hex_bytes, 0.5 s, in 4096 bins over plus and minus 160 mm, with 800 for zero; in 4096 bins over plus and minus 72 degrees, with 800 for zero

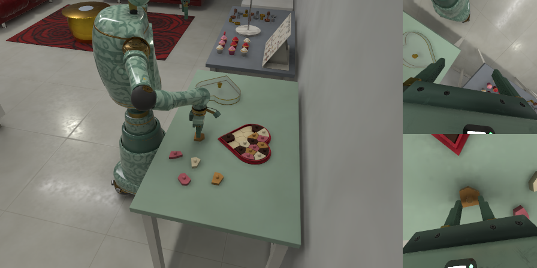R -6 933 1048, -1 100 0, -12 0 -99, 38. L -92 623 1755, 0 100 0, -16 0 99, 110. Base. Camera 1842, 0 67 74, 100 -1 0

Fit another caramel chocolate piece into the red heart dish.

80A7FF8707FF7FB800FFF800800800800800800000800800800
